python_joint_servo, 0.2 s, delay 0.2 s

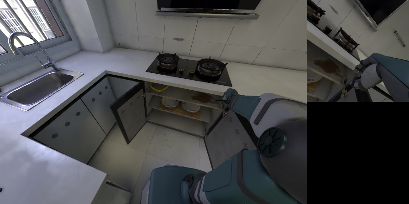R joints 27 -5 131 -7 0, 517 -217 820, 36 -18 -91, 81 -42 41, 18, tips 15 30 125, 24 63 126, 7 63 126. Torso joints 319. Base. Head 6 46. Camera 20 181 1272, 69 7 -72, 10 -100 0
arm.servo_j([0.473, -0.081, 2.286, -0.131, 0.003])
arm.gripper.move(0.018)
arm.move_thumb(0.015, 0.030, 0.125)
arm.move_index(0.024, 0.063, 0.126)
arm.move_middle(0.007, 0.063, 0.126)
torso.move(0.319)
base.move(0.000, 0.000, 0.000)
head.move(0.099, 0.800)

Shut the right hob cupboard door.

arm.servo_j([0.675, -0.015, 2.133, 0.118, 0.004])
arm.gripper.move(0.019)
head.move(0.097, 0.800)
